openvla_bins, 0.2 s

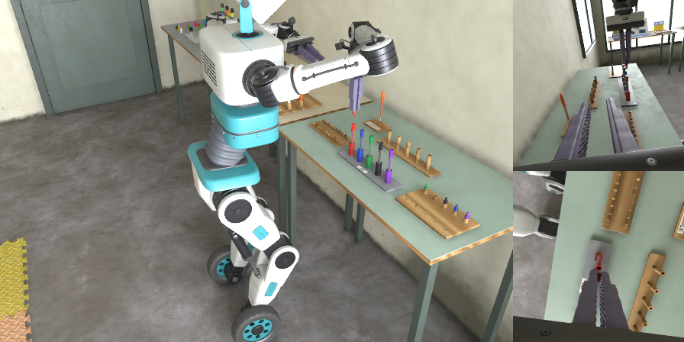R 340 -224 1603, 4 84 54, 87 -30 39, 6. L 252 -454 1894, 52 63 -58, -85 31 -42, 26. Base. Camera 890, -4 -84 -54

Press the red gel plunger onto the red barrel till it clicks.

128 130 129 128 128 128 0 128 128 128 128 128 128 51 128 128 128
